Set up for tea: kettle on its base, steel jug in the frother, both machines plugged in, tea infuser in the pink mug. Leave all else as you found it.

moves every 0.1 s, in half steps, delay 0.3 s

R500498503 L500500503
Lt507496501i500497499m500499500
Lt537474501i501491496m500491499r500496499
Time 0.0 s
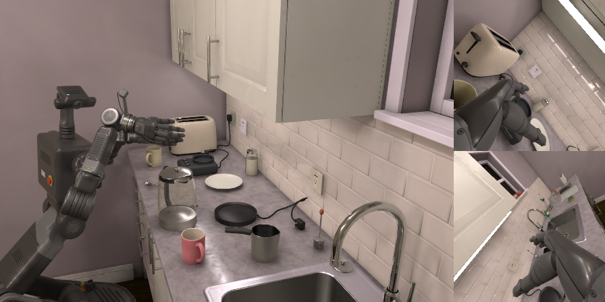C520 R461600581591513539538505408096t515488623i521606624m504606625r487607622l472604602e384655545 L427654726591505458459497409096t515512623i521394624m504394625r487393622l472396602e334697773

Lt557443487i503475486m500478495r499487495l497496497
Lt549419467i505470479m500461483r497472485l494491493
Lt509413453i504473478m500465479r496470480l490484486
Lt485440464l491484485
Lt480470482i501495495m501492492r498491492l495492492
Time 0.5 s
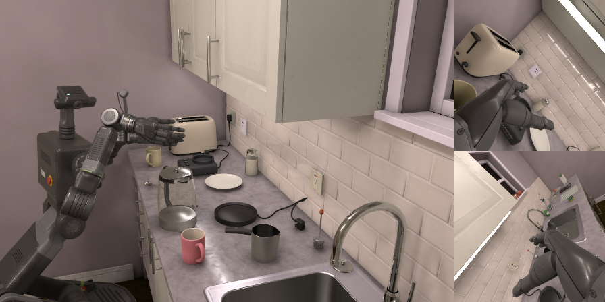C520 R461600581591513539538505408096t515488623i521606624m504606625r487607622l472604602e384655545 L427654726591505459459497409089t553487623i522385620m504383624r487388620l471395602e334697773

Li501499499m501498498l498497497
L499498502i499517509m500511509r500504504l499500499
Lt502502502i498541510m500537517r501524513l501509505
Lt504504503i497551501m500556510r503547513l504529510
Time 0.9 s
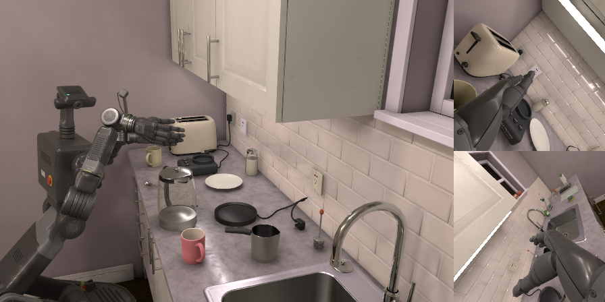C520 R461600581591513539538505408096t515488623i521606624m504606625r487607622l472604602e384655545 L427654726591505459459497409034t565403578i526361603m504349604r483359601l462381590e334697773

Lt504504503i498537492m500550497r503549502l506542503
Lt503503502m500529492r502535494l505535496
Lt502502501r501517494l502519494
Lm500504499r500507497
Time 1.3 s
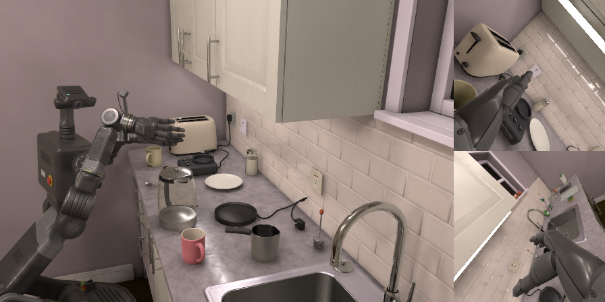C520 R461600581591513539538505408096t515488623i521606624m504606625r487607622l472604602e384655545 L427654726591505458459497409000t561401578i524402613m504386620r484384614l463394597e334697773

Li500501499r500504498l501504498
B499497500
B496491498
B491481496
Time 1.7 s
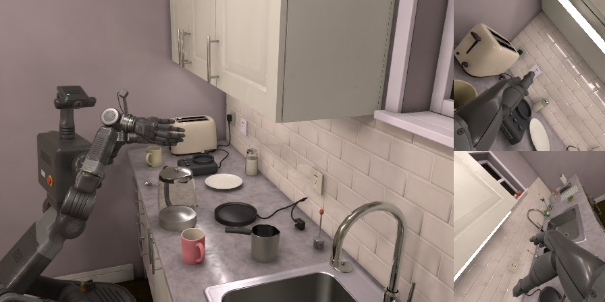C520 R461600581591513539538505408096t515488623i521606624m504606625r487607622l472604602e384655545 L427654726591505458459497409000t564404580i523419606m504414612r487419608l467429593e334697773

B486471494
B482463493
B479456492
B476449491
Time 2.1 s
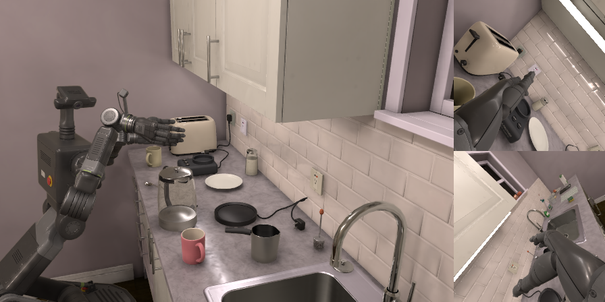C520 R462599578592513538538505408096t515488623i521606624m504606625r487607622l472604602e384655541 L428654723591504458458496409000t564404580i523420605m504416612r487422606l469431592e336697769

B474444490
B472441489
B471439488
B470438488
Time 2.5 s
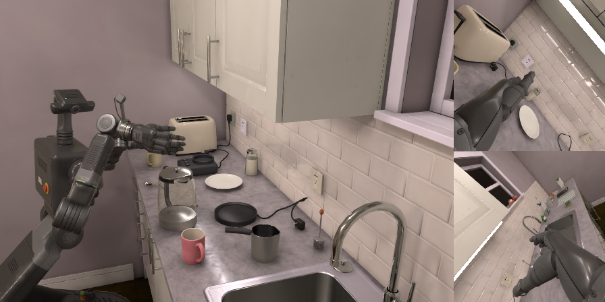C520 R464600558592513536536505407096t515488623i521606624m504606625r487607622l472604602e386655521 L433654704590505456456497410000t564404580i523420605m504416612r487422606l469432592e343697750

B471440489
B473443490
R498496506 B476448490
B478452491
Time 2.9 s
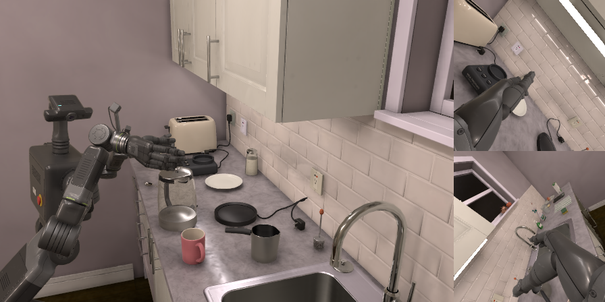C520 R468600522594513533532505406096t515488623i521606624m504606625r487607622l472604602e388655492 L442654670588505453453497412000t564404580i523420605m504416612r487422606l469432592e353697722

B481460493
L500500506 B485468494
B489477495
B494487497
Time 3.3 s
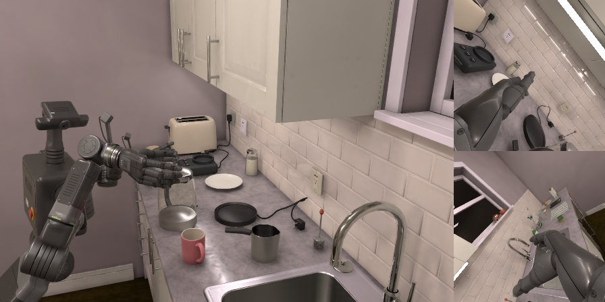C520 R470600494594513530530505405096t515488623i521606624m504606625r487607622l472604602e389655466 L448654642587505451451497413000t564404580i523420605m504416612r487422606l469432592e360697698

hold
hold
hold
hold
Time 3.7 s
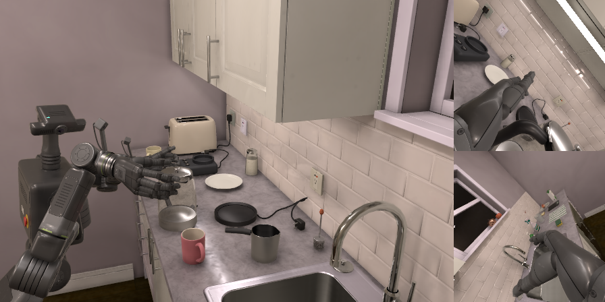C520 R470600481595513529529505404096t515488623i521606624m504606625r487607622l472604602e390655454 L451654629586505449450497414000t564404580i523420605m504416612r487422606l469432592e363698686

hold
hold
hold
hold
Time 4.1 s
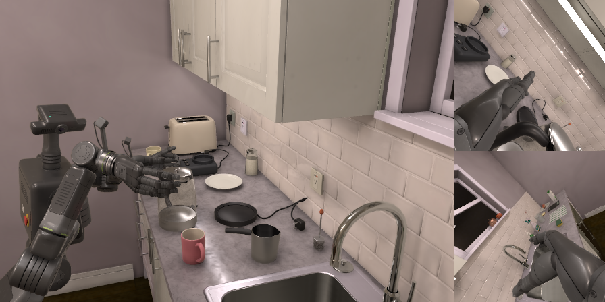C520 R470599482595513529529505404096t515488623i521606624m504606625r487607622l472604602e389655454 L451654631586505449450496414000t564404580i523420605m504416612r487422606l469432592e364697686

hold
hold
hold
L499502502500506497500
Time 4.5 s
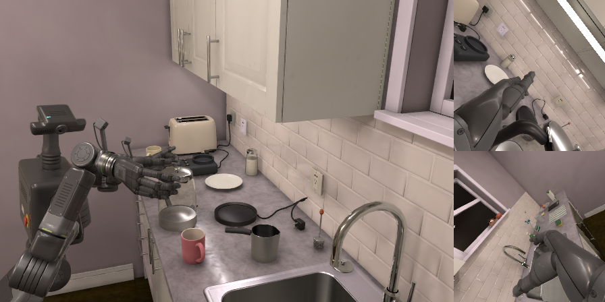C520 R470600481595513529528505404096t515488623i521606624m504606625r487607622l472604602e389655454 L451654630586505449449497414000t564404580i523420605m504416612r487422606l469432592e364697686

L497508503498512496500
L495514503498520493500
L493518502499526492500
L492520501499530489500
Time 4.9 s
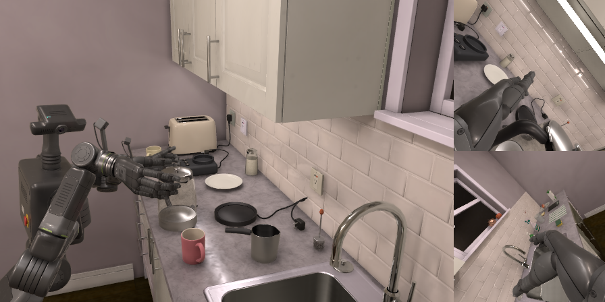C520 R470600481595513529529505404096t515488623i521606624m504606625r487607622l472604602e389655454 L451654629585504447447497415000t564404580i523420605m504416612r487422606l469432592e363698686

L492522501498534487500e438506529
L492522501498534487500
L492522501499532489500
L492518501498526490500
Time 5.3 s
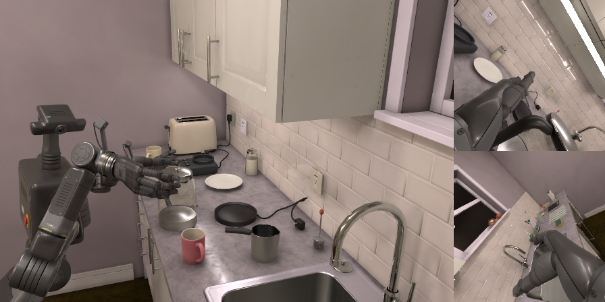C520 R470600481595513529529505404096t515488623i521606624m504606625r487607622l472604602e389655454 L449657629576499435435500424000t564404580i523420605m504416612r487422606l469432592e354701690

L495514503498522493500
L496510502500516494500
L497504503500510497500
L499504502
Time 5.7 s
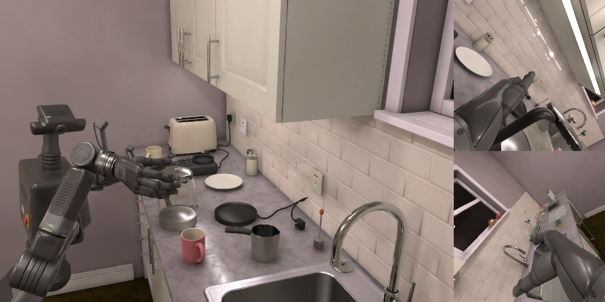C520 R470600481595513529529505404096t515488623i521606624m504606625r487607622l472604602e389655454 L447662628559493419420505441000t564404580i523420605m504416612r487422606l469432592e344701695

L500500503498502499500
hold
hold
hold
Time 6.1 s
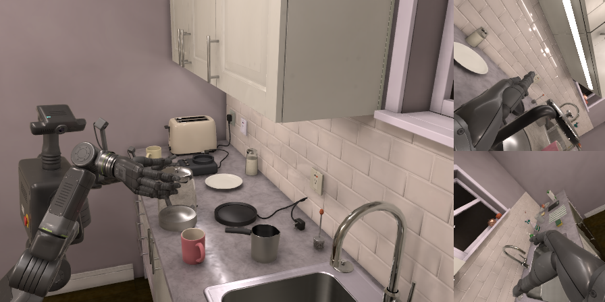C520 R470600481595513529529505404096t515488623i521606624m504606625r487607622l472604602e389655454 L446663628554492416416506446000t564404580i523420605m504416612r487422606l469432592e341699697

hold
hold
L500498503
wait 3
L496500489502498501500
L497500473502496501500
L497500461500494500500
L497498458
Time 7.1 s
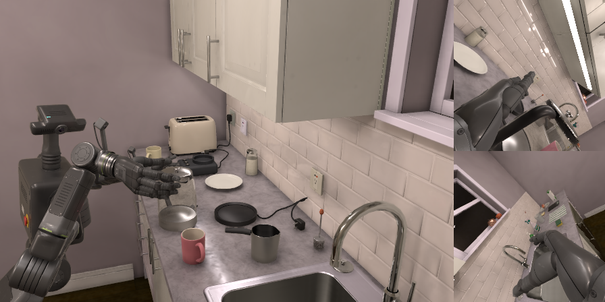C520 R470600481595513529528505404096t515488623i521606624m504606625r487607622l472604602e389655454 L446662628553491416416507446000t564404580i523420605m504416612r487422606l469432592e341699696

L497498461500496500500e528520474
L499498465
L501500472
L503500479
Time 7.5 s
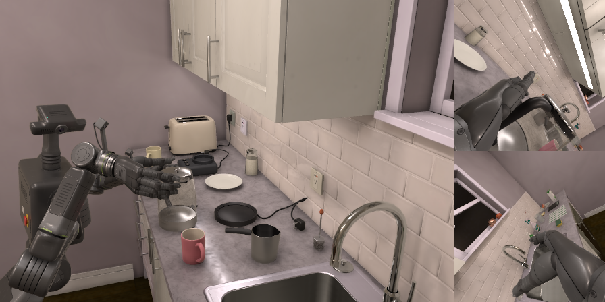C520 R470600481595513529528505404096t515488623i521606624m504606625r487607622l472604602e389655454 L446663622556491417418507444000t564404580i523420605m504416612r487422606l469432592e346705691

L501498490
hold
hold
L500500503
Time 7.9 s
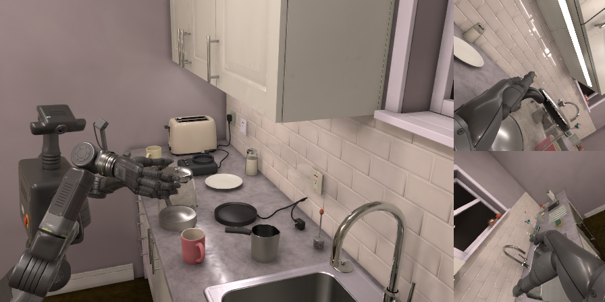C520 R470600481595513529528505404096t515488623i521606624m504606625r487607622l472604602e389655454 L446662614557492418418507443000t564404580i523420605m504416612r487422606l469432592e350707688

hold
Li500514492m500516491r501515491l501511492
Li500523481m500526479r501524479l502518482
Li500521478m501524476r501522476l502517480
Li499512487m501513485r501512486l501509488
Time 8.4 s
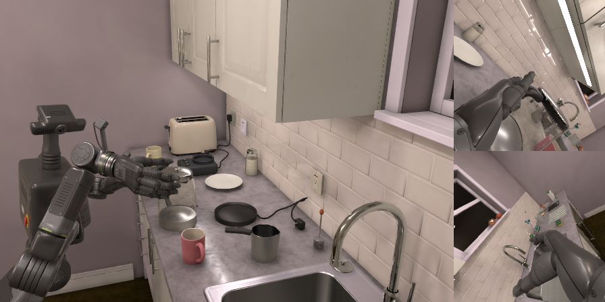C520 R470600481595513529529505404096t515488623i521606624m504606625r487607622l472604602e389655454 L446662614557492418418507443000t564404580i523420605m504416612r487422606l469432592e350707687

Li500501499m501501499r500501499l500501499
Li500501498m500501498r500501499l500500499
Li500501498m500501498r500501498l500501499
Ll500501498
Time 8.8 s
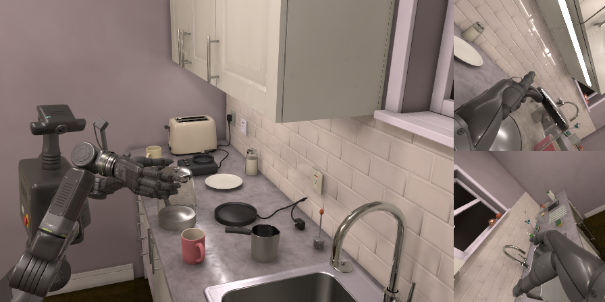C520 R470600481595513529529505404096t515488623i521606624m504606625r487607622l472604602e389655454 L446662614556492418418507443000t565404580i522443584m504442589r488446583l471450574e350707687

Li500502497m500502497r500501497
Lm500502497r500501497l500501498
Lm500502497
Li500501497m500501497r500501497
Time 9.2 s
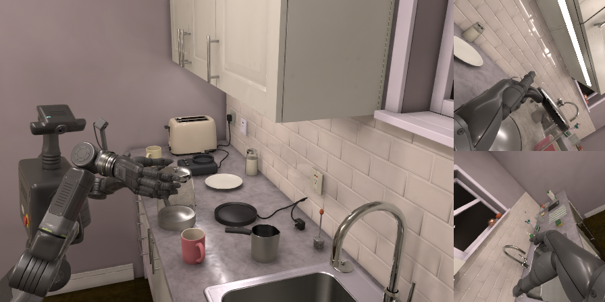C520 R470600481595513529529505404096t515488623i521606624m504606625r487607622l472604602e389655454 L446662614557491418418507443000t565404580i522445582m505445586r488449581l471451573e350707687

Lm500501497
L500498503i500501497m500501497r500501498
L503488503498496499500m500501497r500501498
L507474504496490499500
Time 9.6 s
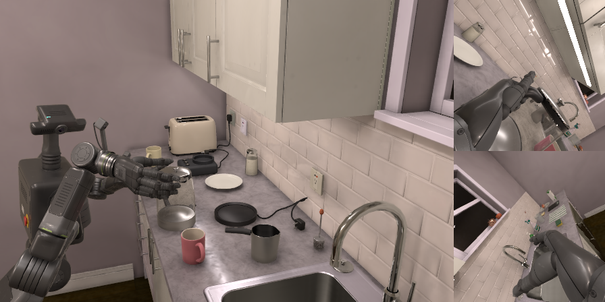C520 R470600481595513529528505404096t515488623i521606624m504606625r487607622l472604602e389655454 L446662614557491418418507443000t565404580i522446581m505447583r488450578l471452573e350707687

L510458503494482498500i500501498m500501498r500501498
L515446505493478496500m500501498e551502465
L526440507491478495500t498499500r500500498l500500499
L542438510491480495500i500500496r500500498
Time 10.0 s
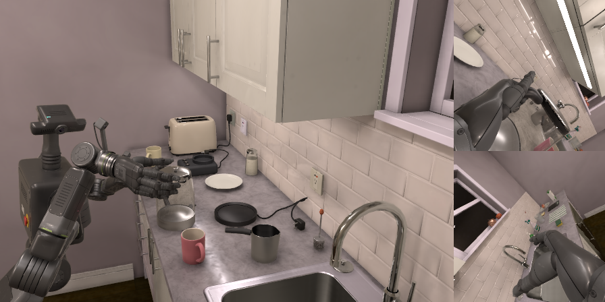C520 R470600481595513529528505404096t515488623i521606624m504606625r487607622l472604602e389655454 L447661614559490420420507440000t565404580i522447580m505448579r488451575l471452572e352709685

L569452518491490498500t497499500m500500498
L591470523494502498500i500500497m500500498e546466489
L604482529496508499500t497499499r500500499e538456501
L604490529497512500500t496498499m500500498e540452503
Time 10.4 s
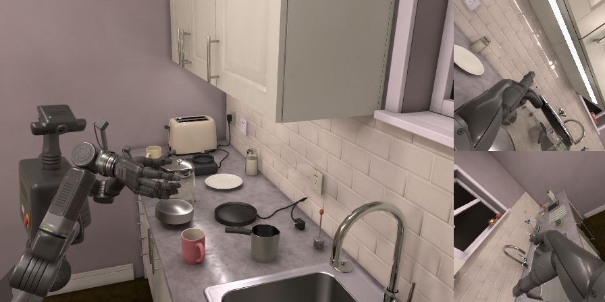C520 R470600481595513529528505404096t515488623i521606624m504606625r487607622l472604602e389655454 L451652615569486429428506430000t564404580i522449581m505449578r488451574l471452571e362708678

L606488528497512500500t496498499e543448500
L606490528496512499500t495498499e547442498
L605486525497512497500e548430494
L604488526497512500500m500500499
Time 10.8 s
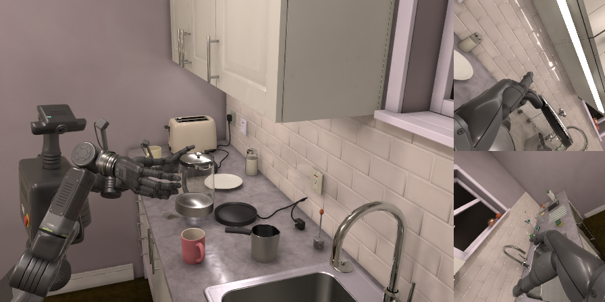C520 R471600481595513529528505404096t515488623i521606624m504606625r487607622l472604602e389655454 L469647619568485428428505431000t560403579i522450581m505449577r488452573l471452571e371700678

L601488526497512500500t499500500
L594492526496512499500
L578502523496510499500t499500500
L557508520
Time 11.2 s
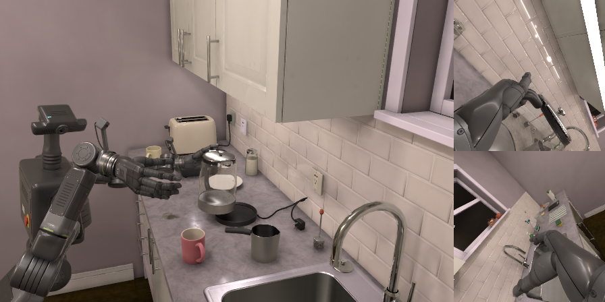C520 R471600482595513529528505404096t515488623i521606624m504606625r487607622l472604602e389655454 L494646624561485422421505438000t555400578i522450581m505450577r488452573l471452571e380686677

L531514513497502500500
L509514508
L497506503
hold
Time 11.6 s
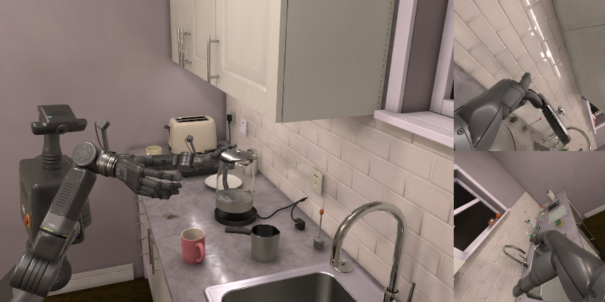C520 R471600482595513529528505404096t515488623i521606624m504606625r487607622l472604602e389655454 L509647627555485418417505444000t554400578i522450581m505450577r488452573l471452571e389670672

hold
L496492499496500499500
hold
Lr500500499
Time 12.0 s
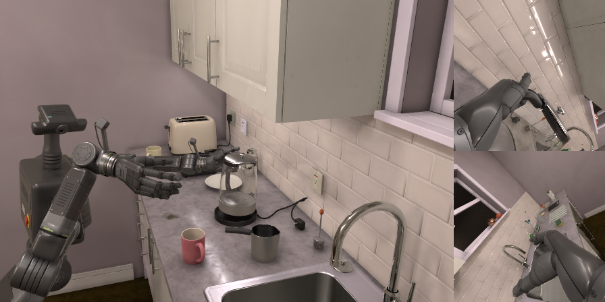C520 R471600482595513529529505404096t515488623i521606624m504606625r487607622l472604602e389655454 L512651629555485418417504444000t554400578i522450581m505450578r488452573l471452571e390669671

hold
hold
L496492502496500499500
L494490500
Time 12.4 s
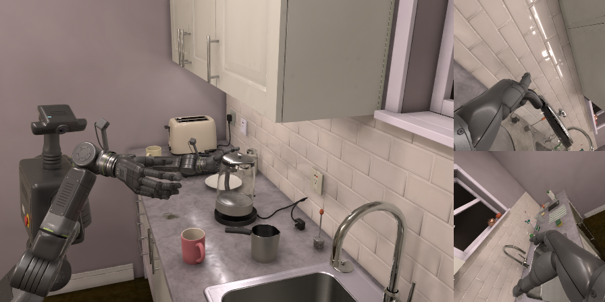C520 R471600482595513529528505404096t515488623i521606624m504606625r487607622l472604602e389655454 L512651629555484418417504444000t554400578i522450581m505450578r488452573l471452571e390670671

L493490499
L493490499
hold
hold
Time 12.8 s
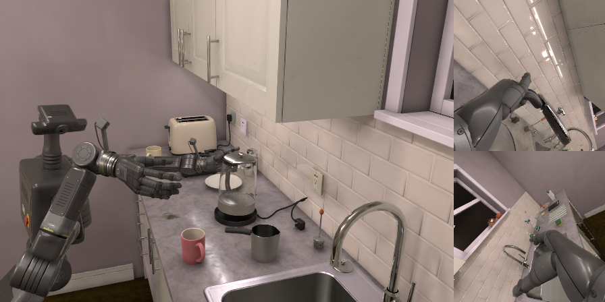C520 R471600482595513529528505404096t515488623i521606624m504606625r487607622l472604602e389655454 L512650629555484418417504444000t554400578i522450581m505450578r488452573l471452571e390670671

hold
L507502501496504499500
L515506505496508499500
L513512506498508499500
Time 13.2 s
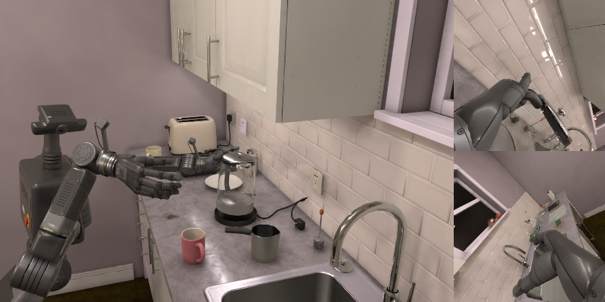C520 R471600482595513529528505404096t515488623i521606624m504606625r487607622l472604602e389655454 L511650629555484418417504444000t554400578i522450581m505450578r488452573l471452571e389670671

L505514504
L494516500497502497500
L489512498497500495500
L485504495499500492500
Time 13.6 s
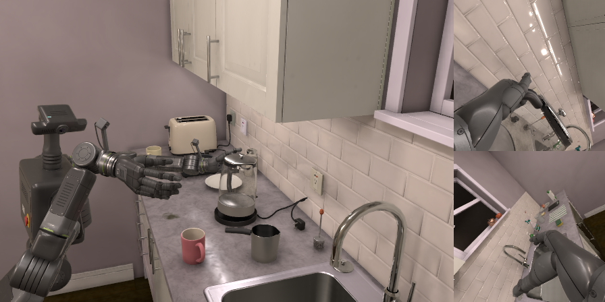C520 R471600482595513529528505404096t515488623i521606624m504606625r487607622l472604602e389655454 L514652629551483416415504447000t554400578i522450581m505450578r488452573l471452571e391666669

L484502497499500492500
L484498497499500492500
L486498498500500494500
L491496498498500496500
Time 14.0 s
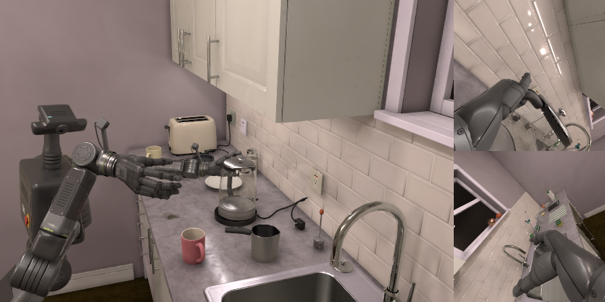C520 R471600482595513529528505404096t515488623i521606624m504606625r487607622l472604602e389655454 L513656629550483415415506448000t554400578i522450581m505450577r488452573l471452571e391670668

Li500500497
hold
hold
hold
